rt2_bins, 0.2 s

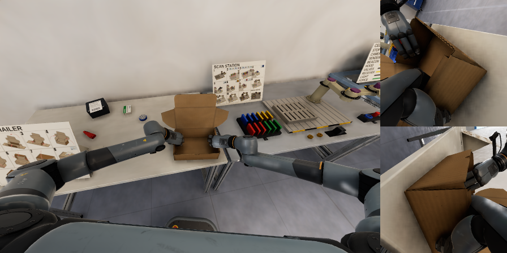R 554 -116 36, 67 7 -73, -9 100 2, 4, tips 16 38 123, 25 58 122, 6 59 122, -14 61 121. L 528 122 30, 37 18 -91, -10 98 15, 4, tips 16 -42 122, 25 -63 123, 6 -61 121, -14 -61 120. Base. Head 4 50. Camera 123 5 666, 65 4 -76, 6 -100 0

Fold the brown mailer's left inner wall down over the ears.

0 128 128 125 128 128 128 255 128 128 128 128 128 128 128 128 128 128 128 128 128 128 128 128 128 128 255 128 128 128 128 128 128 128 128 128 128 128 128 128 128 128 128 128
